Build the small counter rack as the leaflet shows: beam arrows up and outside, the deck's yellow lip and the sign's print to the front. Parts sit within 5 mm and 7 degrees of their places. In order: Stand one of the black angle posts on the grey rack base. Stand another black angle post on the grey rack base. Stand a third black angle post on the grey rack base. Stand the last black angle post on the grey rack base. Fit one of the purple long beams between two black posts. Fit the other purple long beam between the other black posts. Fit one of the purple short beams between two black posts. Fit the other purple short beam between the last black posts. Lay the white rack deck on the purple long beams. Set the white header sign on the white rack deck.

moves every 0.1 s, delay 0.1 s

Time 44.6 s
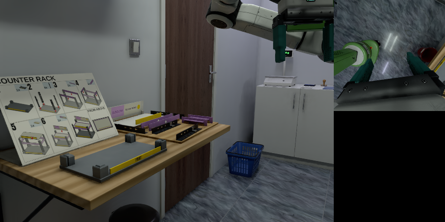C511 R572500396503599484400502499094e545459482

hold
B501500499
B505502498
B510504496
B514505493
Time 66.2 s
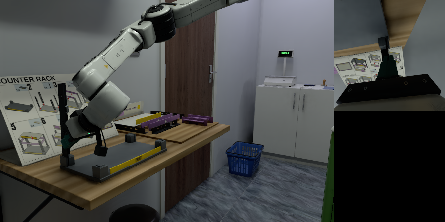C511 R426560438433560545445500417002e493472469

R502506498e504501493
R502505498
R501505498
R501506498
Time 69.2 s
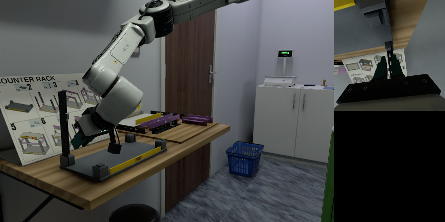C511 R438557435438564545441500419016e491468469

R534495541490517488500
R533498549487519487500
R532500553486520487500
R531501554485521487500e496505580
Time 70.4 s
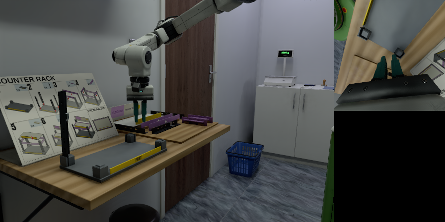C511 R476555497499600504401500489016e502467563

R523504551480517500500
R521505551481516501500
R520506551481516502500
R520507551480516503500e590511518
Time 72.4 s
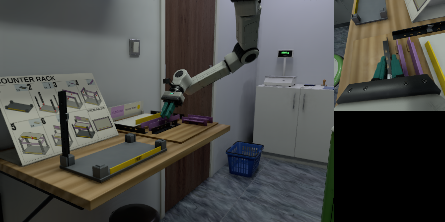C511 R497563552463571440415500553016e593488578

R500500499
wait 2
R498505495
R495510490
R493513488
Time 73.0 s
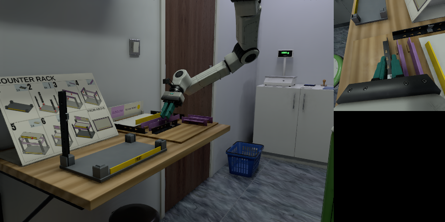C511 R496565550463571440415500553016e592489577

R493514488
R493513489500500500500
R494511490
R495509492
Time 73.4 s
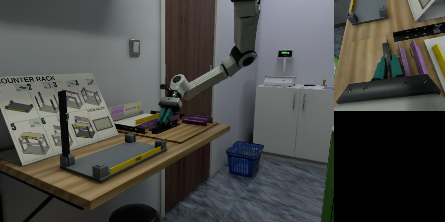C511 R493570546463571440415500553016e589492576

R496507493
R498504496
hold
hold
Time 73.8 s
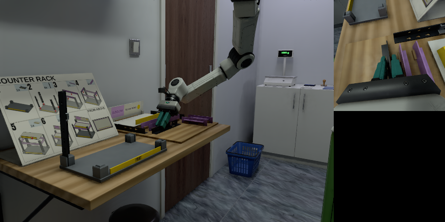C511 R492573543463571440415500553016e587494574

R500500500500500500484
hold
hold
hold
hold
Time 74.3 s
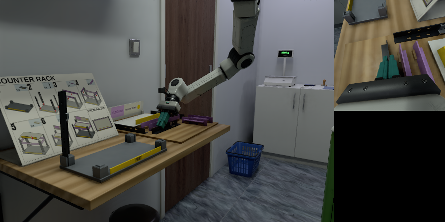C511 R491573543463571440415500553003e587495574

hold
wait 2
R500491500
R500482500
R498476499501503499500
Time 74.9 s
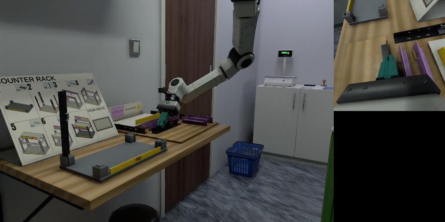C511 R491571543463571440415500553002e588493576

R494474496502506498500
R489475493505511496500
R484476490507516495500e493479518
R482478487507519494500e486482516
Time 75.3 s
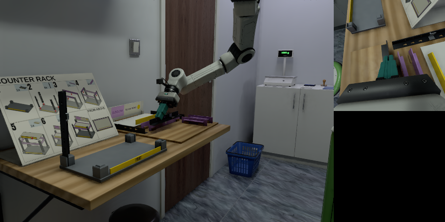C511 R488561541459575448422501563002e587485582

R483481487507519493500e479485514
R483484487506519492500
R482486486506521491500
R481486484506523490500
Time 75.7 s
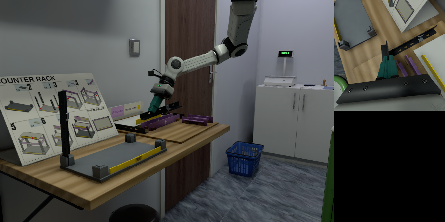C511 R481553536456584468443501582002e578482586

R481486482506526488500
R481487480506527487500e455528479
R482490477504528486500e448527474
R484492474503528485500e444523472
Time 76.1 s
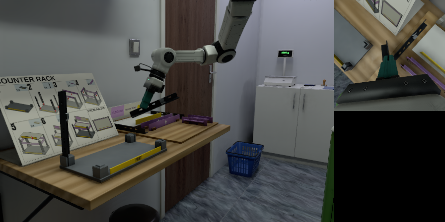C511 R472548528463593491477500597002e559492578

R485495471501527485500
R487497468500527485500e443511469
R489500465498527485500e442498475
R490502462497526485500e445492477
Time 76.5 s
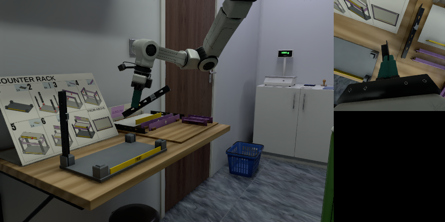C511 R466546517480598502512500599002e541497569

R491503459495526486500e453493474
R493504454493527487500e465502467
R494505451492527488500
R496507447492527489500
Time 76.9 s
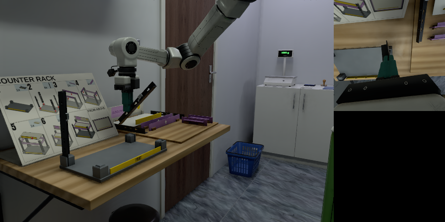C511 R462548500502600499550500587002e521495557

R497505444491527491500
R498503442490527492500
R499501440490528494500
R500499439490528495500
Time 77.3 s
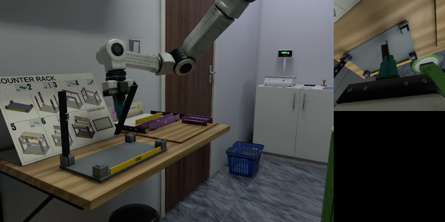C511 R460550476513598483580499560002e514501541

R500496439490528497500
R499495441489529498500
R499495444488529499500
R499496449488528500500
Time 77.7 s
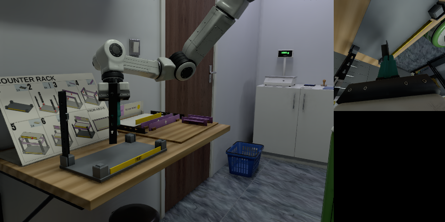C511 R460549450508593465598499522002e515506527

R499497455487528501500
R498498460486528502500
R497500468485527504500e538523481
R496502475485526506500e546524481
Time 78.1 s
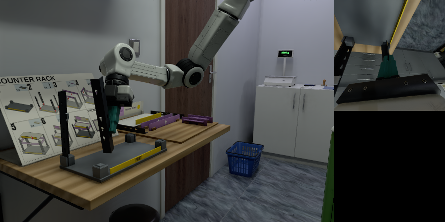C511 R460549430491586449598499480002e522512519

R496504484487523507500
R496504492490518507500
R496502498493512506500
R498500500496507504500
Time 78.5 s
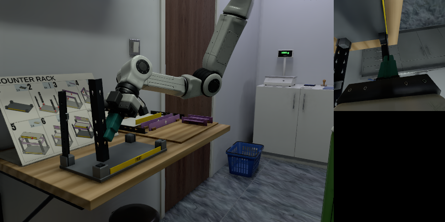C511 R459552422467574442586499450002e539521512

R498499500498503502500
R499499500
hold
hold
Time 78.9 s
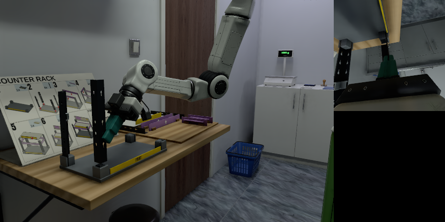C511 R458552422461571441583500444002e544522510

hold
R500500500
R500502500
R500504499
R500504499
R500504500
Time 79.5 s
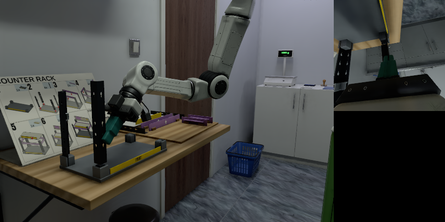C511 R458553422461571441583500445002e544522510

R500505500
R500505500
R501504500
R501504501
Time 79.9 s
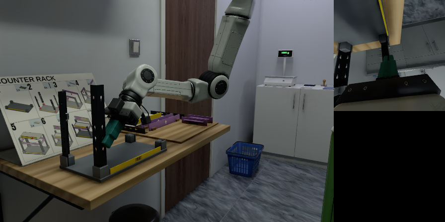C511 R458555422461571441583500445002e544522510

R500505500
R500505500
R500504500
R501504500
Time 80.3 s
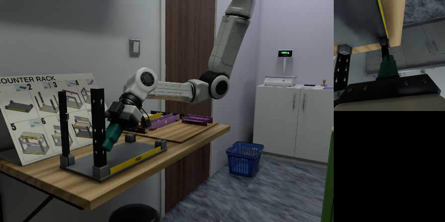C511 R458558422461571441583500445002e544522510

R501504500
R500505500
R500505500501500500500
R500504500
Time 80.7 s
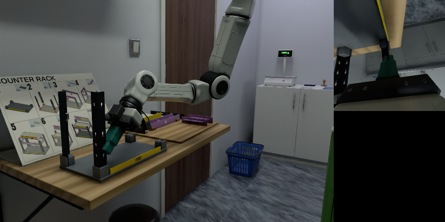C511 R458560422461571441583500445002e545522510

R501504500500500500500
R501503500
hold
hold
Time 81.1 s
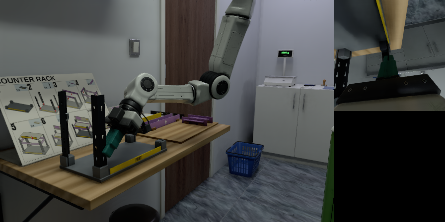C511 R458562422461571441583500445002e545522510

R500499500500500500500
hold
hold
hold
R500500500500500500514
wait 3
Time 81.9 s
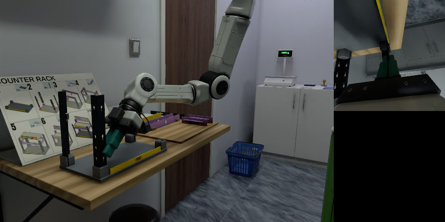C511 R458562422461571441583500444010e545522510

hold
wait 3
R505493507
R509486513
R508485514501498499500
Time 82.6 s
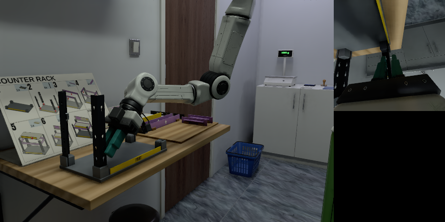C511 R459561423461571441583500445016e547523509

R505489513502494499500
R503492516504484498500
R502494518507475497500
R499496521509470497500
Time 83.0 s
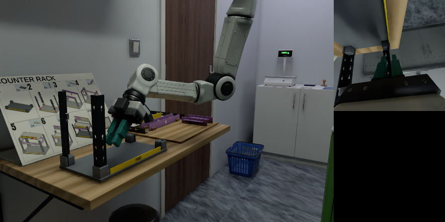C511 R462556429469573439589500454016e549523510

R499497523510468497500
R499497524511467498500
R499497524511466500500
R498497525511466501500
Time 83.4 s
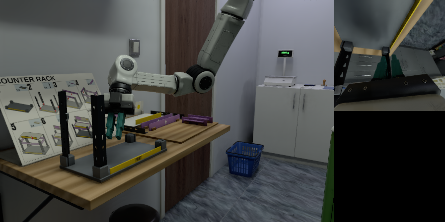C511 R461554440502584445600501505016e524513521

R497498526510467502500
R496498526510467504500
R496498527510467505500
R495498527509467506500
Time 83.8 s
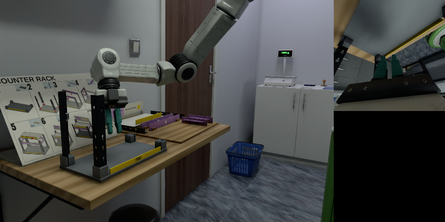C511 R460554451521591465586501552016e510503525

R495498527508467507500
R494498527507467509500
R494499528506468510500
R494500528505468510500
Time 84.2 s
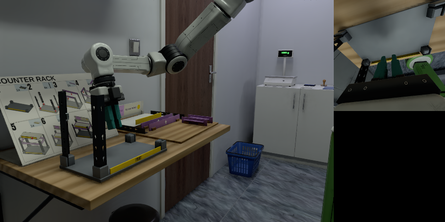C511 R458553461522596484556501583016e505497528

R493500528504467511500
R493500529503467512500
R494501530502468512500
R495502531500469513500e517500533
